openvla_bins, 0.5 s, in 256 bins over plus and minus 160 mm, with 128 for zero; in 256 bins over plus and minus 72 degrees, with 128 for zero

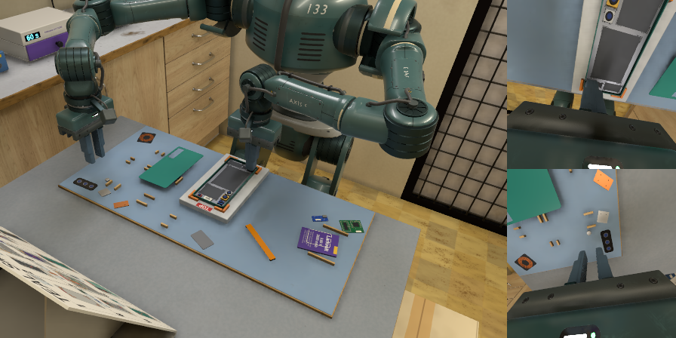R -347 -32 891, -8 79 61, -46 51 -72, 18. L -6 -12 949, -8 78 62, -88 -34 33, 0. Base. Camera 616, 8 -79 -61

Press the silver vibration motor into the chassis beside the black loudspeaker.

128 128 128 128 128 128 42 128 130 130 128 128 128 1 128 128 128
